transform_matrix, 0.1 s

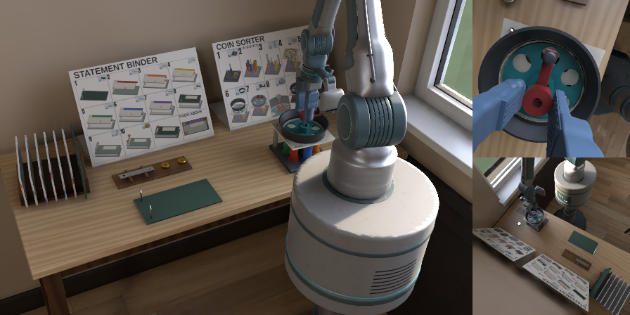R 439 -86 165, 1 -1 -100, -100 -2 -1, 31. Base. Camera -826 689 1076, 74 -32 -59, -37 -93 3
matrix: 0.020 -1.000 0.008 0.439 -1.000 -0.020 -0.007 -0.086 0.007 -0.008 -1.000 0.165; gripper: 0.031
base: 0.000 0.000 0.000

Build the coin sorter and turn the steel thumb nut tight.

matrix: 0.020 -1.000 0.008 0.439 -1.000 -0.020 -0.007 -0.086 0.007 -0.008 -1.000 0.161; gripper: 0.021
